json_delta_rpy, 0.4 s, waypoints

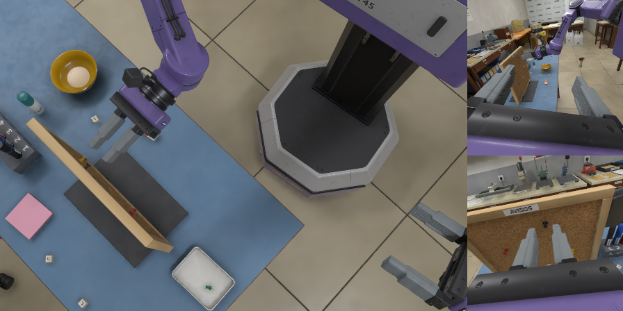R 607 -284 1048, 98 -13 -17, -13 -99 0, 26. L 452 200 1177, 1 -100 -7, -95 1 -32, 94. Camera 639 18 1871, -19 -13 -97, -59 80 1

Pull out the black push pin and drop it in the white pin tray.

{"right": {"position": {"x": 30.8, "y": -4.6, "z": 0.0}, "rotation": {"roll": 0.0, "pitch": 0.1, "yaw": 0.4}}, "left": {"position": {"x": -0.2, "y": 0.1, "z": 0.2}}}
